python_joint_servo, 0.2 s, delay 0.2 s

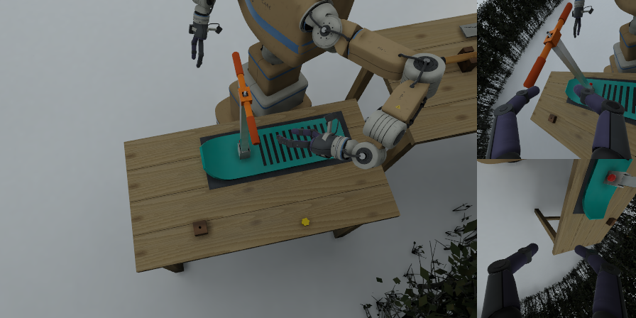R joints 79 20 -87 132 -84 -41 120, 345 -64 235, 43 36 -83, 13 88 45, 60, tips 0 -38 146, 0 38 147. L joints 48 114 -46 94 -47 72 103, 297 474 472, 42 -77 -47, -84 -13 -53, 56, tips 0 36 146, 0 -36 146. Torso joints 507. Base. Camera 634 781 1379, -18 -32 -93, -86 50 -1
right.servo_j([1.381, 0.356, -1.514, 2.306, -1.460, -0.718, 2.094])
right.gripper.move(0.060)
right.move_thumb(0.000, -0.038, 0.146)
right.move_index(0.000, 0.038, 0.147)
left.servo_j([0.835, 1.988, -0.807, 1.633, -0.824, 1.259, 1.803])
left.gripper.move(0.056)
left.move_thumb(0.000, 0.036, 0.146)
left.move_index(0.000, -0.036, 0.146)
torso.move(0.507)
base.move(0.000, 0.000, 0.000)

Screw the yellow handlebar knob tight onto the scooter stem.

right.servo_j([1.377, 0.356, -1.515, 2.302, -1.458, -0.722, 2.090])
right.move_index(0.000, 0.038, 0.146)
left.servo_j([0.881, 2.116, -1.160, 1.669, -0.707, 1.147, 1.589])
left.move_thumb(0.000, 0.037, 0.146)
left.move_index(0.000, -0.037, 0.146)
